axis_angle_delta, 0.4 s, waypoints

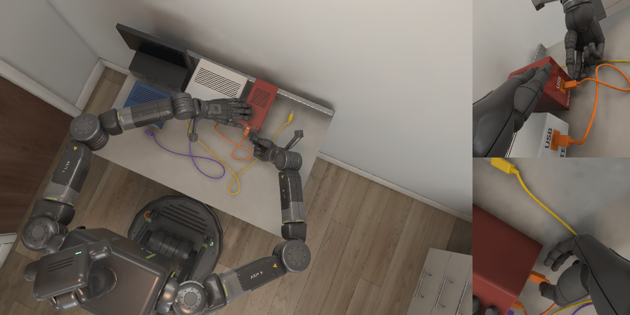R 569 -187 45, 20 93 -30, 4 -31 -95, 25, tips 15 27 124, 23 67 126, 6 66 125, -10 40 66, -21 39 60. L 585 -72 79, 9 -13 -99, -48 86 -16, 30, tips 55 -104 75, 27 -143 98, 4 -155 101, -18 -143 99, -40 -123 85. Base. Camera 295 -243 1363, 13 6 -99, 40 -92 0

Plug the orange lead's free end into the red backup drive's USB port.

right position: 0.3 2.1 -0.3; rotation: 0.04 0.31 -0.95 0.4; gripper: 2.5; thumb: 0.0 0.0 0.0; index: 0.0 -0.1 0.0; middle: 0.0 0.1 0.1; ring: 0.0 0.0 0.0; little: 0.0 0.0 0.0
left position: -0.5 0.6 -2.1; rotation: 0.81 0.59 -0.01 6.1; gripper: 1.5; thumb: 0.0 0.0 0.0; index: 0.0 0.9 0.8; middle: 0.0 2.1 1.8; ring: 0.2 0.7 0.6
base: 0.0 0.0 0.0
